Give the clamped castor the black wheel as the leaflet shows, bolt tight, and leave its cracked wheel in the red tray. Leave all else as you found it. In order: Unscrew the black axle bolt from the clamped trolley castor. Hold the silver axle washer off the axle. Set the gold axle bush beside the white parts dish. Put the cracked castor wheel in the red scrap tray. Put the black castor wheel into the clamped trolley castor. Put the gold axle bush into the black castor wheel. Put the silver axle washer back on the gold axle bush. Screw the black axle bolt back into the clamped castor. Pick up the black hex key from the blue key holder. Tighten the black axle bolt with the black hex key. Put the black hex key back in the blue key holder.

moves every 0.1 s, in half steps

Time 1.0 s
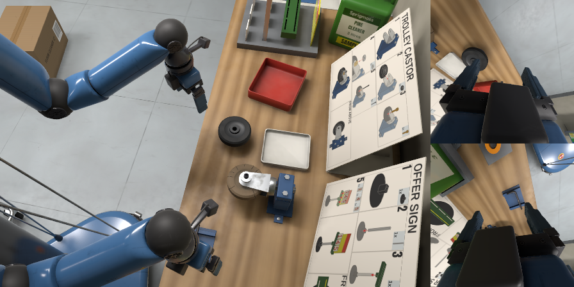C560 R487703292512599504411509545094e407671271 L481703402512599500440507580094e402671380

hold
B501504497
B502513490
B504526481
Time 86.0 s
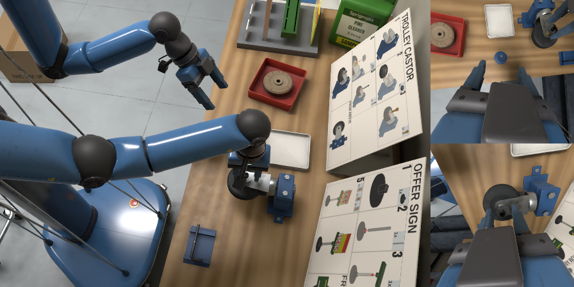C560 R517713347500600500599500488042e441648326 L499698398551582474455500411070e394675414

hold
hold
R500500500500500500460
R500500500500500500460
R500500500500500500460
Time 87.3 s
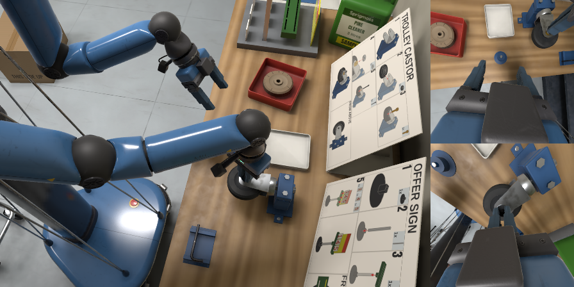C560 R517713347500600500565500424012e440649326 L499698398551582474455500411070e394675414

R500498500498608500500
R500498500500608500500
R500498500500608498500
R500498500500608498500
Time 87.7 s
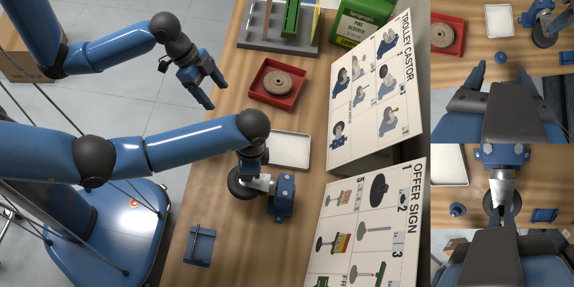C560 R517713347500600500488500401012e440649326 L499698398551582474455500411070e394675414

R500498500500608500500
R500500500500608500500
R500500500500608500500
R500500500500608500500
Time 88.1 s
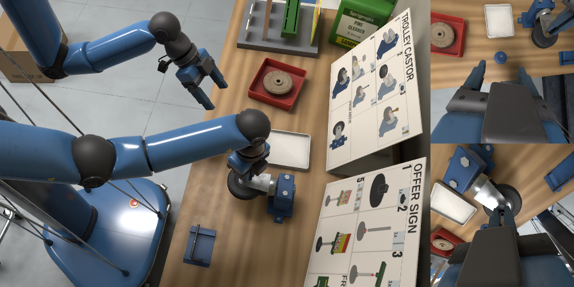C560 R517713347500600500419500441012e441648326 L499698398551582474455500411070e394675414

R500500500500608500500
R500500500500608500500
R500500500500608500500
R500500500500608500500
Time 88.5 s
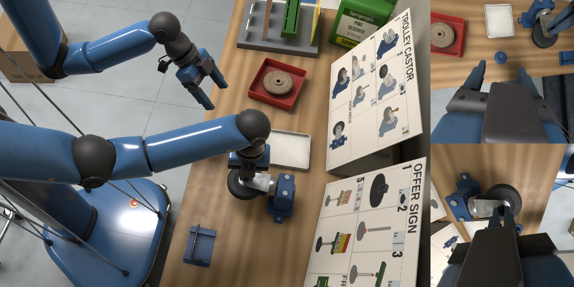C560 R517713347500600500402500519012e440648326 L499698398551582474455500411070e394675414

R500500500498608500500
R500500500498608500500
R500500500500608500500
R500500500500584498500
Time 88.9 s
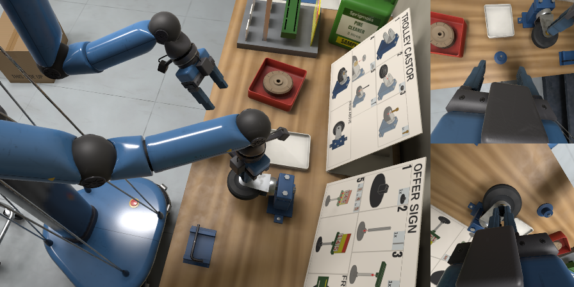C560 R517713347499600500445500583012e441648326 L499698398551582474455500411070e394675414

R500500500500540498500
R500498500500510500500
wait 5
R500498498
hold
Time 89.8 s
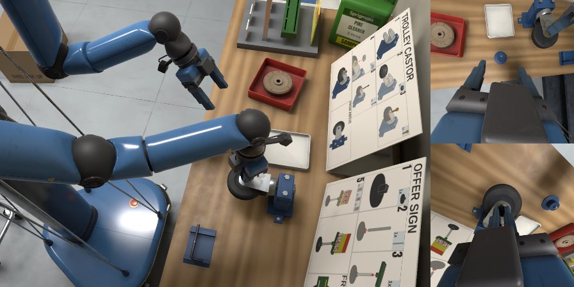C560 R517713347500600500453500588012e440649326 L499698398551582474455500411070e394675414

hold
R500498498500500500510
hold
hold
hold
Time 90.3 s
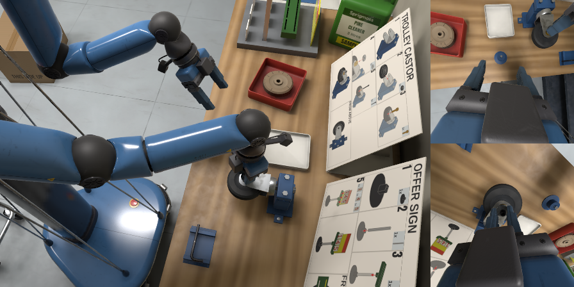C560 R517713346500600500453500588022e440649326 L499698398551582474455500411070e394675414

R500500500500472500500
R500500502500426500500
R498500502500394500500
R498500500500384500500
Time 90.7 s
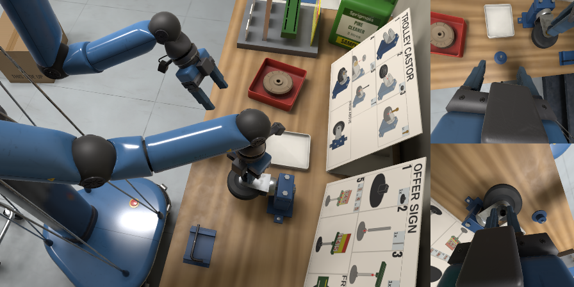C560 R517713347500600500418500557022e440649326 L499698398551582474455500411070e394675414

R500500500500382500500
R500498500500380500500
R500498500500382500500
R500500500500382500500
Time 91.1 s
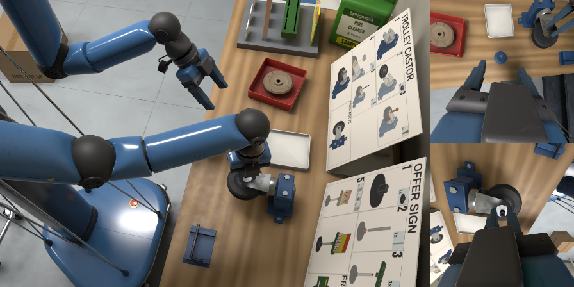C560 R517713347500600500404500471022e440649326 L499698398551582474455500411070e394675414

R500500500500382500500
R498500500500382500500
R498498500500382502500
R500498500500382502500
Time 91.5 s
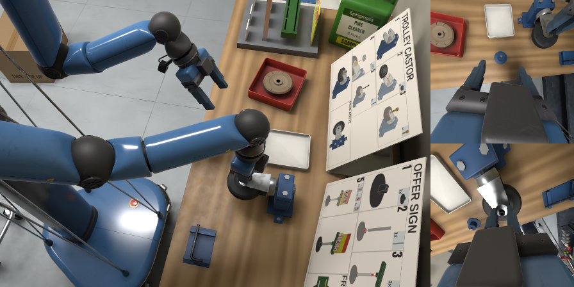C560 R517713347500600500463500407022e440649326 L499698398551582474455500411070e394675414

R502498500500382500500
R500500500500382500500
R498500500500382500500
R498500500500382500500
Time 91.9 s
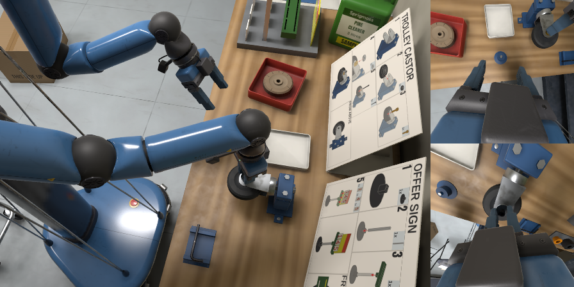C560 R517713347500600500549500413022e440649326 L499698398551582474455500411070e394675414

R498500500500382500500
R500500500500382500500
R500500500500382500500
R500498500500382500500
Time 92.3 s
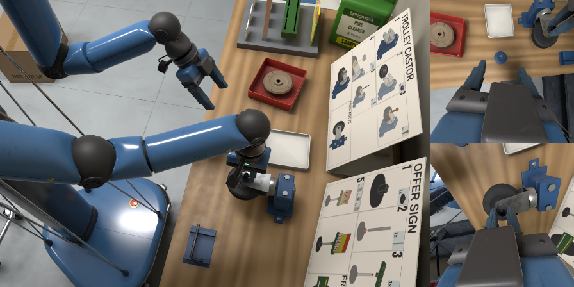C560 R517713347500600500599500484022e440649326 L499698398551582474455500411070e394675414

R500498500500382500500
R500500500500380500500
R500500498500382500500
R500500500500382500500
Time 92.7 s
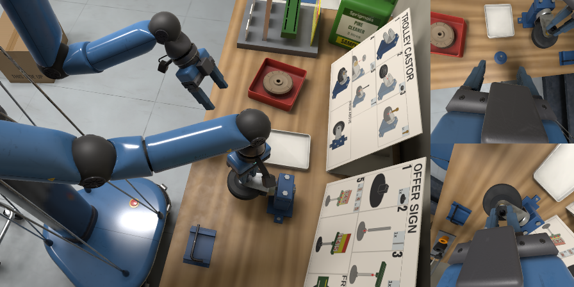C560 R517713347500600500574500567022e440648326 L499698398551582474455500411070e394675414

R500500500500382500500
R498498500500382500500
R500498500500408500500
R500500500500456500500
